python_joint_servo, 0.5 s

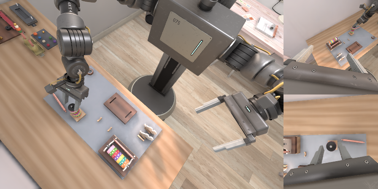R joints 108 26 -107 91 -67 -6 -33, 663 -199 954, 43 5 -90, 13 -99 1, 46. L joints 126 59 -77 129 -73 8 -61, 495 244 1195, 64 -42 -64, -70 -66 -27, 110. Torso joints 657. Camera 718 86 1566, -43 -12 -89, -59 79 18
right.servo_j([1.882, 0.461, -1.871, 1.585, -1.170, -0.104, -0.575])
right.gripper.move(0.046)
left.servo_j([2.194, 1.026, -1.351, 2.260, -1.275, 0.131, -1.073])
left.gripper.move(0.110)
torso.move(0.657)

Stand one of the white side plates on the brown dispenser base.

right.servo_j([1.870, 0.420, -1.804, 1.768, -1.104, -0.097, -0.727])
left.servo_j([2.194, 1.027, -1.351, 2.260, -1.274, 0.131, -1.074])
